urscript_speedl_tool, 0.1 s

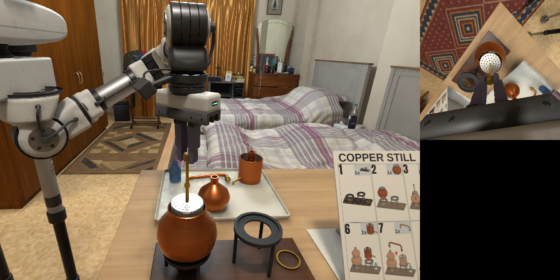R -37 188 426, 0 100 0, -85 0 53, 14. Base. Camera 477, 1 34 94, 100 -3 0

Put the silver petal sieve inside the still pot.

speedl(in_tool([0.001, 0.004, 0.102, 0.00, 0.00, 0.00]), a=5)
rq_move(254)
set_base([0.000, 0.000, 0.00])
